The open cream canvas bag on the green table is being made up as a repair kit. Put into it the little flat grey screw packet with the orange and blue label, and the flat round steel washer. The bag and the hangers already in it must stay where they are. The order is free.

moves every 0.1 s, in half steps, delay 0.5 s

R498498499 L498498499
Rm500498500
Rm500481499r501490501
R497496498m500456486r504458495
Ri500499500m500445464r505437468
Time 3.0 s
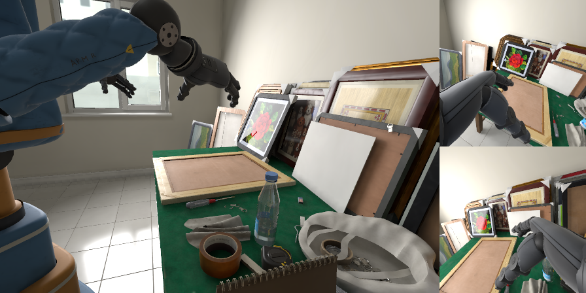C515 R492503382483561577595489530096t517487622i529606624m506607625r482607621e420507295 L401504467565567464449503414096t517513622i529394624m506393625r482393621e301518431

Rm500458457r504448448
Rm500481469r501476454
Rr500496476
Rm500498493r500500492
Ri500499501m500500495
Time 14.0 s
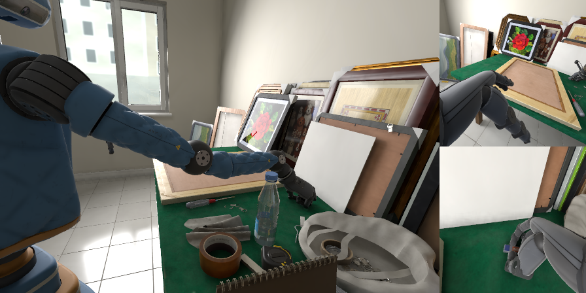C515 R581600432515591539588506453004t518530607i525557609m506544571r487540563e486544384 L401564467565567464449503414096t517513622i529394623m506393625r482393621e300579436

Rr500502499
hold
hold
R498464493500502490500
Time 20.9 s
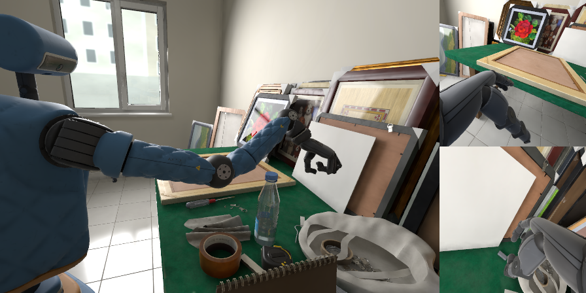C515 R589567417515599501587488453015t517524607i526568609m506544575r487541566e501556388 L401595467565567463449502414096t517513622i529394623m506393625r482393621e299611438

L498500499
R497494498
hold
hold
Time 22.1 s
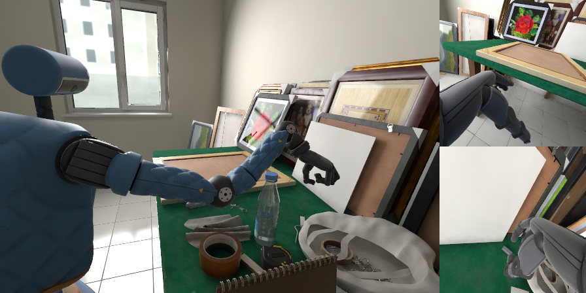C515 R589576417515599502587488453015t517524607i526568609m506544575r487541566e502571391 L401605467565567463449502414096t517513622i529394623m506393625r482393621e300623439

hold
hold
hold
hold
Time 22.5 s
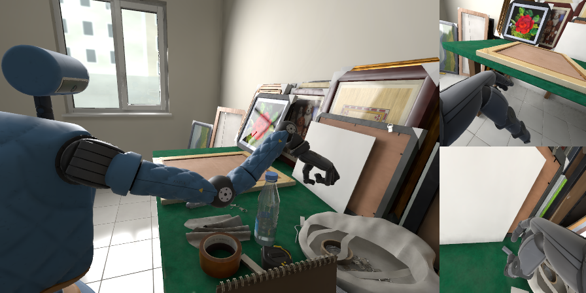C515 R589576417515599502587488453015t517524607i526568609m506544575r487541566e502571391 L401605467565567463449502414096t517513622i529394623m506393625r482393621e300623439

hold
hold
hold
hold
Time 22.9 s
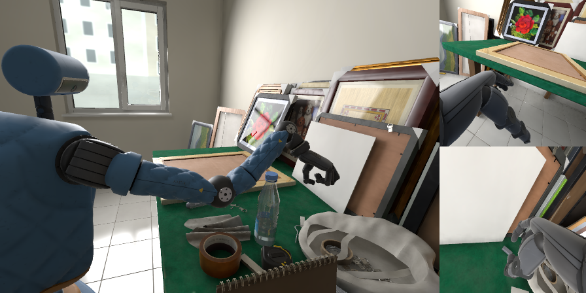C515 R589576417515599502587488453015t517524607i526568609m506544575r487541566e502571391 L401605467565567463449502414096t517513622i529394623m506393625r482393621e300623439

hold
R510510487499504504500
R524524473498508509500
R530534465498510509500
R531540463498510509500
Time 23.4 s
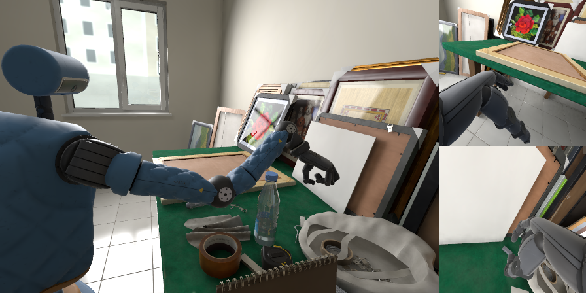C515 R589576417515599502587488453015t517524607i526568609m506544575r487541566e502571391 L401605467565567463449502414096t517513622i529394623m506393625r482393621e300623439

R530546468498508509500
R522548474498506509500
R513546483498506503500
R506542489497504500500
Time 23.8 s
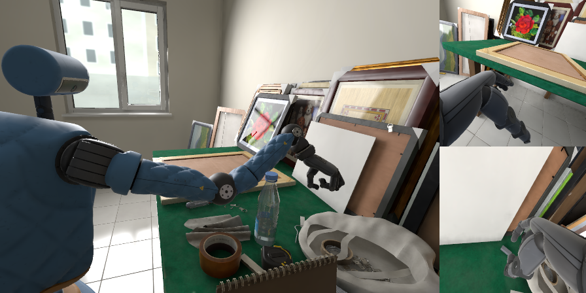C515 R592580413510599501586492449015t517524607i526568609m506544575r487541566e503569391 L401605467565567463449502414096t517513622i529394624m506393625r482393621e300623439

R499536494
R497528498
R497520498
R496512499
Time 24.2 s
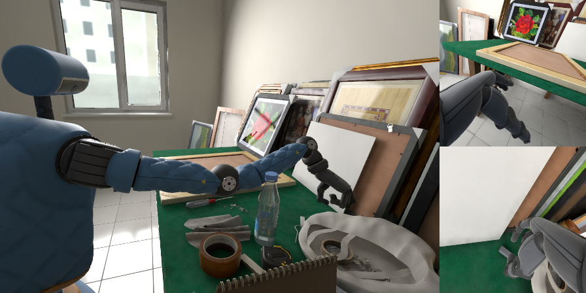C515 R598590407503600499583497445015t517524607i526568609m506544575r487541566e505562391 L401605467565567463449502414096t517513622i529394623m506393625r482393621e300623439

R496504499
hold
Rt500499501
Rt501502501i500498500
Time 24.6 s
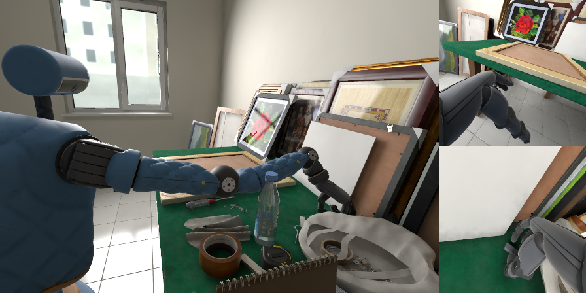C515 R600600406503600498582497443015t517524607i526568609m506544575r487541566e505563391 L401605467565567463449502414096t517513622i529394623m506393625r482393621e300623439

Rt500504501i499495500
hold
Ri499495500
Ri500495500 L498496499503500500500
Rt501503501i500495500
